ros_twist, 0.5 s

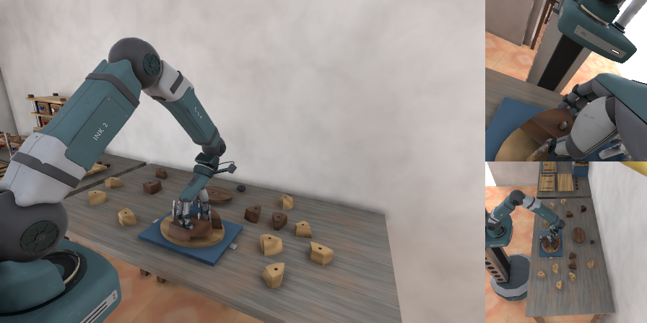R 433 -75 86, -9 -18 -98, -93 37 2, 43, tips 15 15 125, 25 75 126, 6 73 125. Base. Camera -127 -432 514, 88 34 -34, 37 -93 3

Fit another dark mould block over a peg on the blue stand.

twist: {linear: {x: 0.000, y: 0.002, z: 0.002}, angular: {x: 0.00, y: 0.00, z: 0.00}}
gripper: {position: 0.053}
thumb: {thumb_x: -0.005, thumb_y: -0.042, thumb_z: 0.005}
index: {index_x: 0.003, index_y: 0.033, index_z: 0.004}
middle: {middle_x: -0.001, middle_y: 0.020, middle_z: 0.003}
cmd_vel: {linear: {x: 0.000, y: 0.000}, angular: {z: 0.000}}
